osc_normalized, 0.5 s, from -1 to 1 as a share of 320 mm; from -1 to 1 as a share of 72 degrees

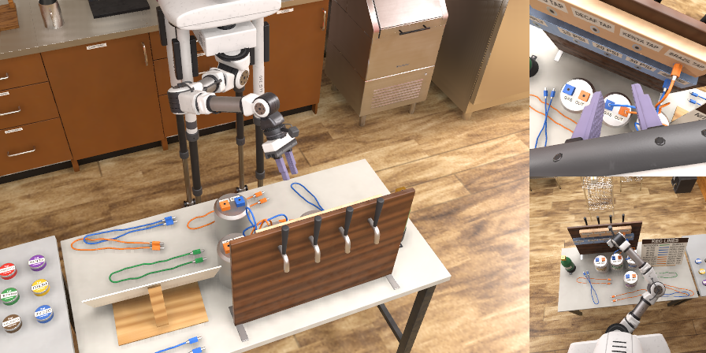R 875 -27 1209, 56 15 -82, 54 -82 22, 36. Base. Camera 2011 -556 2450, -66 26 -71, 36 93 1

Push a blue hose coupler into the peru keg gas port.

[-0.200, 0.376, -0.049, -0.223, -0.061, 0.447, 0.34, 0.000, 0.000, 0.000]
